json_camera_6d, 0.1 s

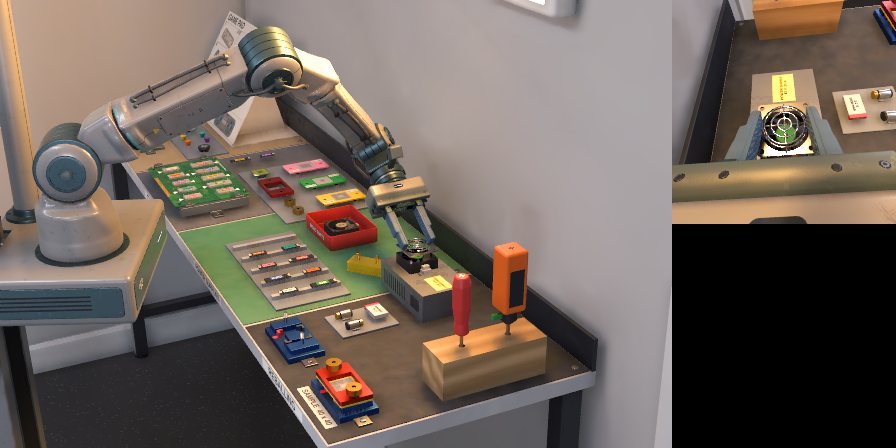R 150 28 1967, 35 82 -46, -92 19 -35, 45. Base. Camera 943, -3 -91 -41
{"arm": {"position": [0.150, 0.028, 1.967], "rotation": [0.195, -0.539, -0.820, -0.918, 0.194, -0.346], "gripper": 0.045}, "base": [0.000, 0.000, 0.000]}

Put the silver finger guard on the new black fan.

{"arm": {"position": [0.150, 0.030, 1.969], "rotation": [0.195, -0.539, -0.820, -0.918, 0.194, -0.347], "gripper": 0.039}, "base": [0.000, 0.000, 0.000]}
